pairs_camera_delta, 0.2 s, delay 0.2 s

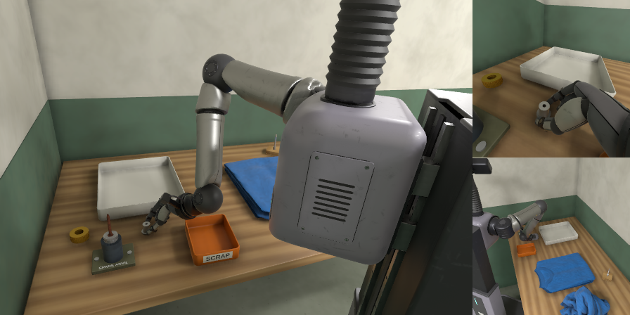R -227 178 782, -67 74 7, -37 -41 83, 17, tips 13 19 104, 13 60 105, 5 36 59, -8 34 53. Base. Camera 526, 7 -90 -43

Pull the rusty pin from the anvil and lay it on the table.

position x=+3 y=-10 z=-4 grip=+1 thumb thumb_x=-1 thumb_y=+0 thumb_z=+0 middle middle_x=+0 middle_y=+0 middle_z=+3 ring ring_x=+0 ring_y=+0 ring_z=+2 | base forward=+0 left=+0 turn_left=+0.0
